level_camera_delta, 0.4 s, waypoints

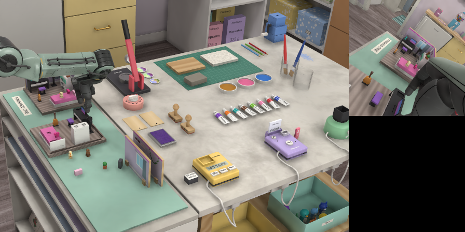R -276 1078 1790, -2 100 2, -50 -3 87, 27, tips 19 24 149, 20 88 150, 8 52 90, -13 48 80. Camera 1951, 3 53 85, 100 -5 0

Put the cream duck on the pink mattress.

R495492456503489497491t500506500i500493500m500500500r500500499
